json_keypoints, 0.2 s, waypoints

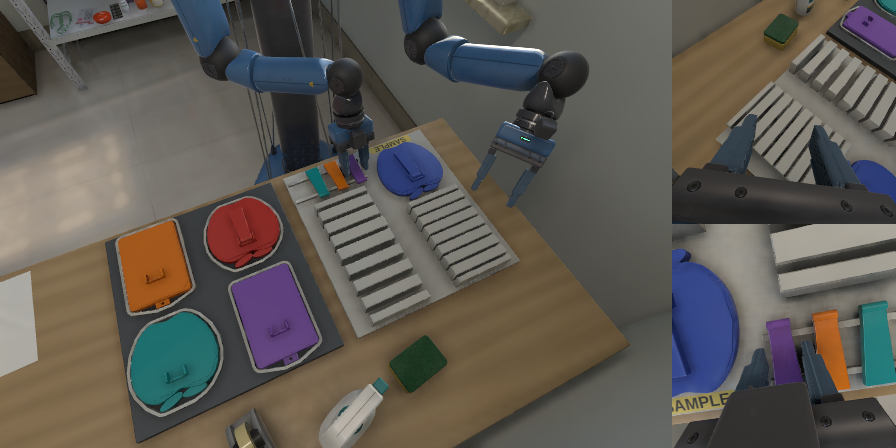R 377 60 33, 31 4 -95, 14 -99 0, 40. L 614 258 168, 45 -52 -73, -77 -64 -2, 60. Base. Camera 901 -142 741, -47 14 -87, 29 96 0
{"right": {"points": [340.7, 55.4, 146.7, 373.3, 89.9, 32.4, 381.6, 30.5, 32.6]}, "left": {"points": [560.1, 320.0, 256.1, 583.1, 232.7, 167.5, 644.5, 283.5, 169.3]}, "base": [0.0, 0.0, 0.000]}

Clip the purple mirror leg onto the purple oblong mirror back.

{"right": {"points": [340.2, 55.4, 146.4, 375.5, 70.1, 32.3, 378.3, 50.3, 32.3]}, "left": {"points": [560.0, 320.1, 256.1, 582.9, 232.8, 167.5, 644.3, 283.6, 169.3]}, "base": [0.1, 0.0, 0.000]}
